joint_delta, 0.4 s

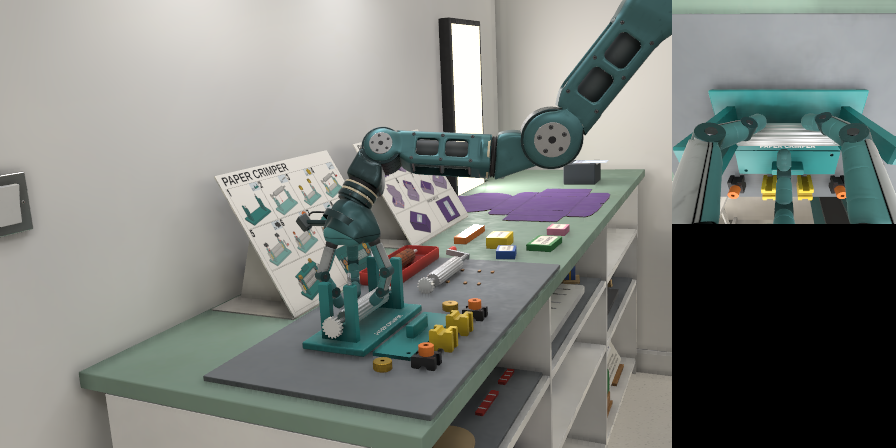R joints 11 31 65 29 -67 131, 600 -48 932, 0 0 -100, -84 -55 0, 49, tips 0 -33 153, 28 16 153, -28 16 152. Torso joints 812. Base. Camera 560 1089 1277, 6 -98 -19, -100 -4 -7

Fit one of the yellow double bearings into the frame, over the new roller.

R499462625485423545492t500505499i494496498m505497499
